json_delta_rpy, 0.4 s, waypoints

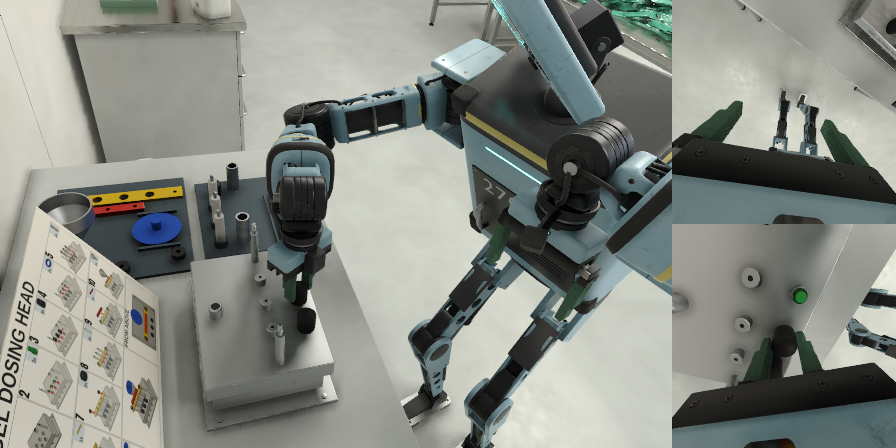R 541 -122 921, 0 1 -100, -97 -24 -1, 33. L 360 175 1122, -1 0 -100, 0 -100 0, 110. Base. Camera 882 387 1612, -48 -59 -65, -82 57 8

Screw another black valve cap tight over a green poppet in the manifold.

{"right": {"position": {"x": 0.8, "y": 0.2, "z": -1.7}, "rotation": {"roll": 0.2, "pitch": 0.5, "yaw": -12.8}, "grip": 0.43}, "left": {"position": {"x": 0.8, "y": 0.2, "z": 0.0}}, "base": {"forward": 0.1, "left": 0.1, "turn_left": 0.0}}
